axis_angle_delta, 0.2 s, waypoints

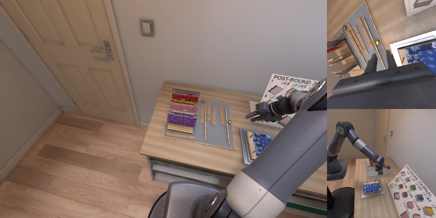R 549 -192 125, 20 38 -90, -8 -91 -41, 28. Base. Camera 16 169 731, 62 14 -77, 22 -97 0

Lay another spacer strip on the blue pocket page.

position: 2.6 3.4 -0.3; rotation: -0.88 0.32 0.34 8.9
base: 0.0 0.0 0.0
